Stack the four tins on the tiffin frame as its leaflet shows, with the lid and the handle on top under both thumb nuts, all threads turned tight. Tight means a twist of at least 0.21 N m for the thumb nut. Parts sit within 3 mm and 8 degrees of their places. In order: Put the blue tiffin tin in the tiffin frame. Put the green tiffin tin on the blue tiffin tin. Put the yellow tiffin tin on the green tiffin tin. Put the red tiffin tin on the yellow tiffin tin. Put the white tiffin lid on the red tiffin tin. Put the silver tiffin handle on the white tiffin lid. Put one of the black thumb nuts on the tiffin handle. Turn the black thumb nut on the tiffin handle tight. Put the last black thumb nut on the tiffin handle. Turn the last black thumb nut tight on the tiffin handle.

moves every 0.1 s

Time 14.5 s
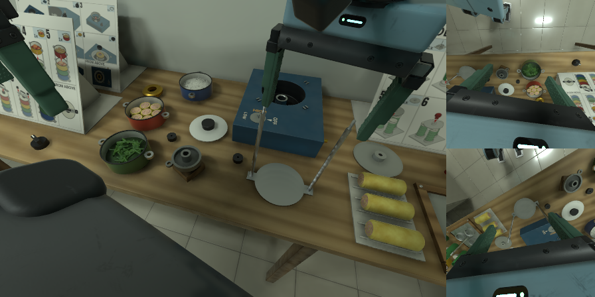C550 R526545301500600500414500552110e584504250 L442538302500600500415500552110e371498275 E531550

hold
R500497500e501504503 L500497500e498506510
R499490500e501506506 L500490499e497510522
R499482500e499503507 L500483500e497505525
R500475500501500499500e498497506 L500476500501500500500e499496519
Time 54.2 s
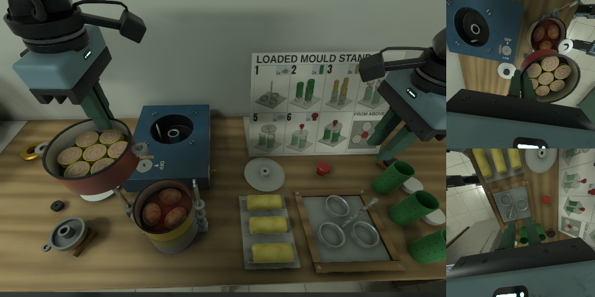C550 R565570307500600499498501600022e630530267 L455560312498600500501500400004e390499272 E500550

L545499489e526503523
L530500492e511528529
L515501497e502529522
L504500500500499499500e500514509
L501499500
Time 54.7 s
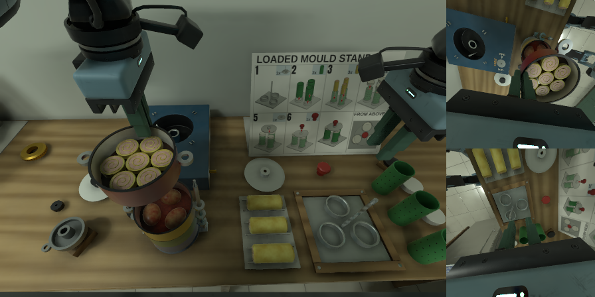C550 R565570307500600499498501600022e630530267 L469560308499600500502500400004e397506283 E500550

L501499499499500500500
hold
L500500500
L501502500
L501505499e500507504
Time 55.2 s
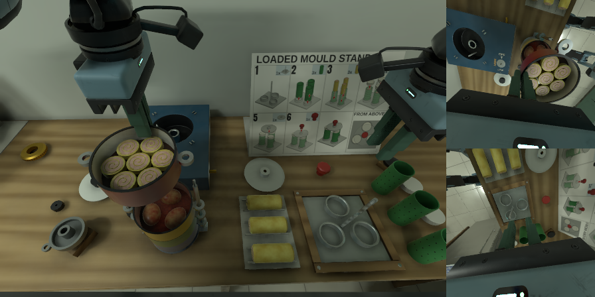C550 R565570307500600500498500600022e630530267 L469561308499600500502500400004e397506283 E500550

R500500500 L502510499498500500500e499511506
L503515500498499499500e500515508
L502520500e500514507
L501524499499500500500e498512505
L501523499e500511505
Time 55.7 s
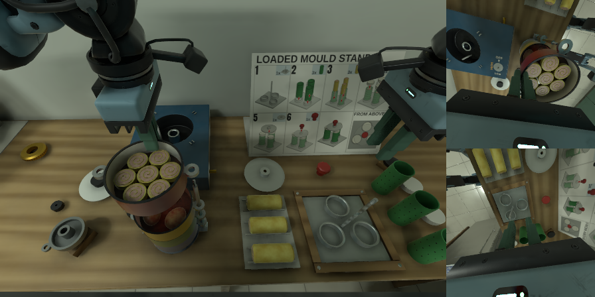C550 R565570307500600500498501600022e630530267 L470569308500600498503498400004e396513286 E500550

L500521500
L500519500
L500518500
L500520500
L500521499
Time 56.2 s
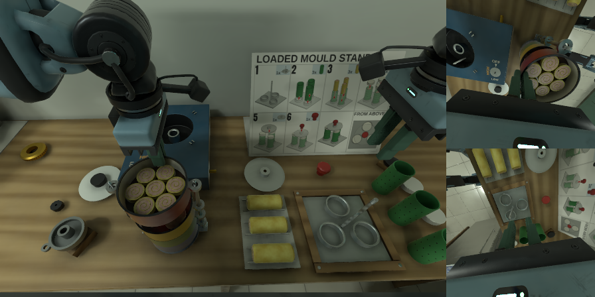C550 R565569307500600500498500600022e630530267 L470581308500600498503498400004e397517288 E500550

L500519499e499512504
L500514500
L499509500
L500505500
hold
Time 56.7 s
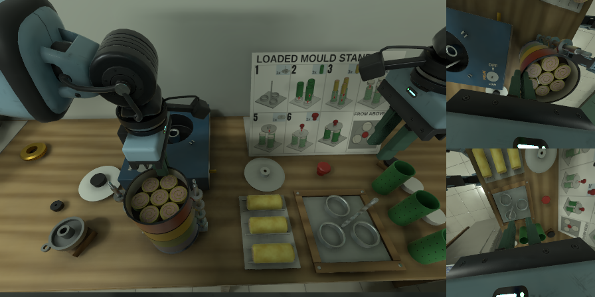C550 R565569307500600500498500600022e630530267 L470589308500600498503498400004e397521290 E500550

hold
L500501499500500500518
hold
L500501500
hold
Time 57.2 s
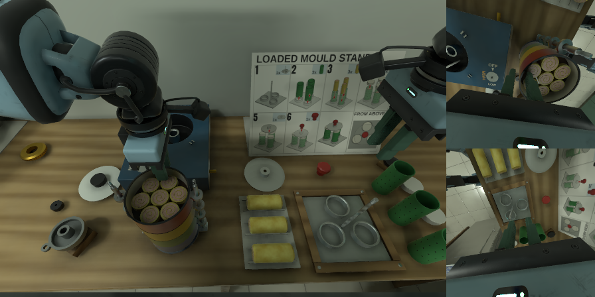C550 R565569307500600500498500600022e630530267 L470589308500600498503498400022e397521290 E500550

hold
hold
L500495500
L499489500
L494483502
L487481504500500500538e489496492
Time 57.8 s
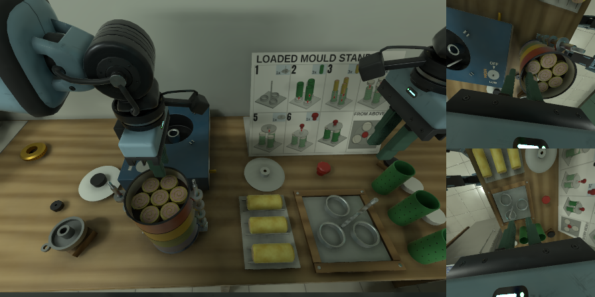C550 R565569307500600500498500600022e630530267 L469585308500600498503498400022e396519289 E500550

L474486508e478502487
L461496512e472507483
L452511515e466513479
L449523516e468517479
L450532515e471521480
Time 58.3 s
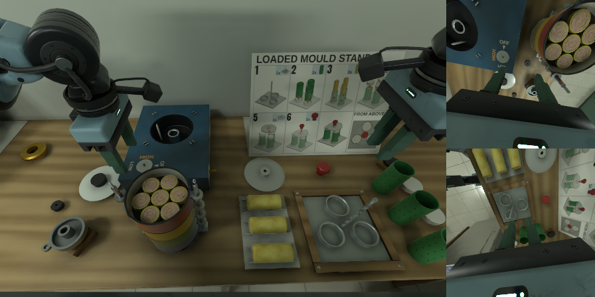C550 R565570307500600500498500600022e630530267 L448586315500600498503498400060e381525279 E500550

L452537515e475523482
L452539515e479518482
L452538515501500500500e483511483
L454535514e487507485
L459532512e492506491
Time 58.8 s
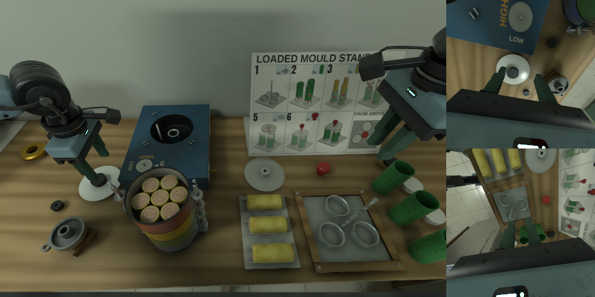C550 R565570307500600500498500600022e630530267 L422607323500600499503499400060e370533270 E500550

L469524510e495503494
L480516506
L491506503
L497503500
hold
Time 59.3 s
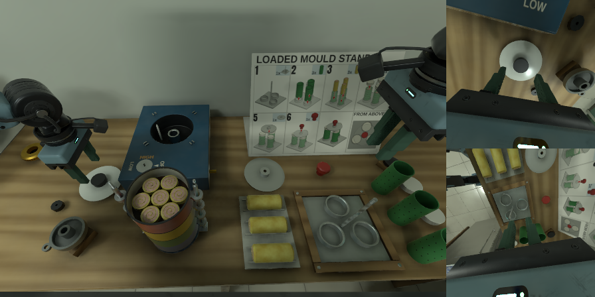C550 R565570307500600500498500600022e630530267 L413615326500600499503499400060e369535268 E500550

hold
L501504500
L501509500
L500516500
L500521500501500500500e505500507
L500523499e506500508
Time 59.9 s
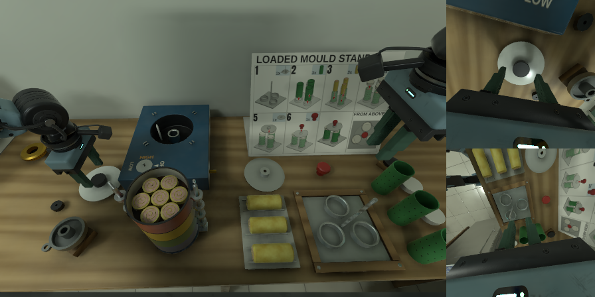C550 R565569307500600500498500600022e630530267 L413621326500600500503500400060e370535270 E500550

L500520499e505500506
L500515500e505499506
L500509500e505498506
L500505499
L500499501
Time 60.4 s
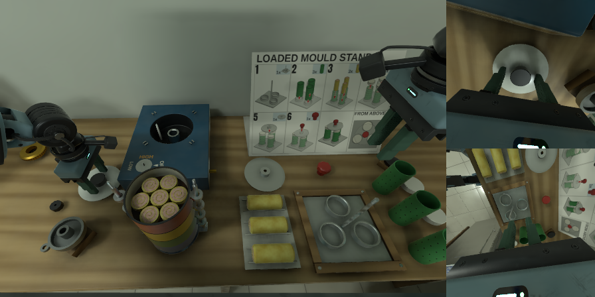C550 R565569307500600499498501600022e630530267 L413627326500600500503500400060e372534272 E500550

hold
hold
L500500500500500500460
L500500500500500500460
L500500500500500500460
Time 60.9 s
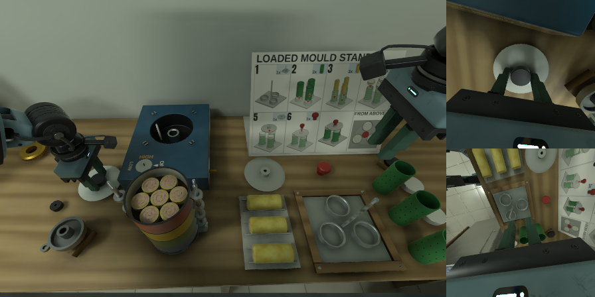C550 R565569307500600500498500600022e630530267 L413627326500600500503500400039e372534272 E500550

L500500500500500500460
hold
hold
L500495500
L500488500
L500478500
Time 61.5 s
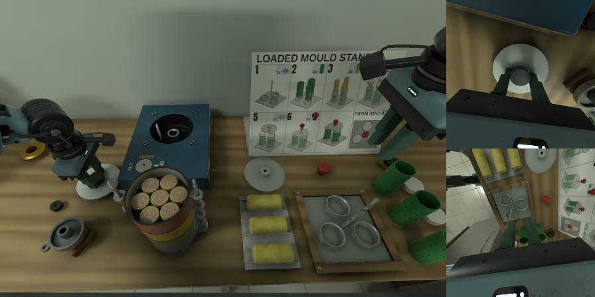C550 R565569307500600500498501600022e630530267 L413624326500600500503500400038e372533272 E500550

L501469499
L505461497
L510457495e497484491
L518454491e499484493
L526453486e502480495
